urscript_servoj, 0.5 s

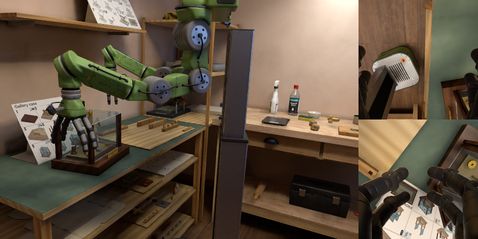R joints -1 -3 74 45 105 164 -3, 525 -190 1074, -4 -2 -100, -33 94 -1, 23, tips 18 -19 147, 18 20 146, -18 19 147, -18 -19 147. L joints 35 -9 75 46 120 148 -119, 440 450 1045, 0 0 -100, 92 -39 0, 126, tips 18 74 147, 18 -74 147, -18 -74 147, -18 74 147. Torso joints 828. Base. Camera 0 1332 1356, 10 -97 -23, -99 -11 4
servoj([-0.0240, -0.0553, 1.2900, 0.7919, 1.8260, 2.8624, -0.0456]) # right
rq_move(208) # right
set_thumb([0.018, -0.019, 0.147]) # right
set_index([0.018, 0.020, 0.146]) # right
set_middle([-0.018, 0.019, 0.147]) # right
set_ring([-0.018, -0.019, 0.147]) # right
servoj([0.6149, -0.1542, 1.3142, 0.8070, 2.0869, 2.5908, -2.0752]) # left
rq_move(0) # left
set_thumb([0.018, 0.074, 0.147]) # left
set_index([0.018, -0.074, 0.147]) # left
set_middle([-0.018, -0.074, 0.147]) # left
set_ring([-0.018, 0.074, 0.147]) # left
set_torso([0.828])
set_base([0.000, 0.000, 0.0000])

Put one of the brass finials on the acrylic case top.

servoj([0.2669, -0.2277, 1.0802, 1.2348, 1.9583, 2.7505, 0.1209]) # right
set_thumb([0.018, -0.020, 0.147]) # right
set_index([0.018, 0.020, 0.147]) # right
servoj([0.6134, -0.1535, 1.3126, 0.8082, 2.0867, 2.5892, -2.0731]) # left
set_base([0.000, 0.000, -0.0002])
